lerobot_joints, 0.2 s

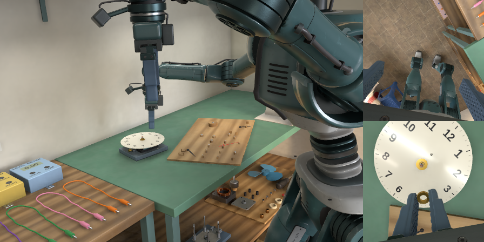R joints 26 61 -16 78 65 -93 -5, 449 -515 109, 6 6 -100, 5 -100 -5, 17. L joints 126 38 -98 105 -59 97 -114, 392 140 410, 0 0 -100, 0 -100 0, 110. Torso joints 448. Base. Camera 352 837 571, -1 -95 -32, -100 3 -5
{"right_j1.pos": 26.4, "right_j2.pos": 60.7, "right_j3.pos": -16.3, "right_j4.pos": 78.2, "right_j5.pos": 65.0, "right_j6.pos": -92.9, "right_j7.pos": -4.9, "right_grip.pos": 15, "left_j1.pos": 126.4, "left_j2.pos": 38.3, "left_j3.pos": -98.4, "left_j4.pos": 104.9, "left_j5.pos": -58.9, "left_j6.pos": 96.8, "left_j7.pos": -113.6, "left_grip.pos": 100, "t1.pos": 448.4, "forward.pos": 0.0, "left.pos": 0.0, "turn_left.pos": 0.0}

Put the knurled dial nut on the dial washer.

{"right_j1.pos": 32.8, "right_j2.pos": 58.2, "right_j3.pos": -21.6, "right_j4.pos": 71.7, "right_j5.pos": 64.0, "right_j6.pos": -90.7, "right_j7.pos": -31.8, "right_grip.pos": 12, "left_j1.pos": 126.4, "left_j2.pos": 38.3, "left_j3.pos": -98.4, "left_j4.pos": 104.9, "left_j5.pos": -58.9, "left_j6.pos": 96.8, "left_j7.pos": -113.6, "left_grip.pos": 100, "t1.pos": 448.4, "forward.pos": 0.1, "left.pos": 0.0, "turn_left.pos": 0.0}
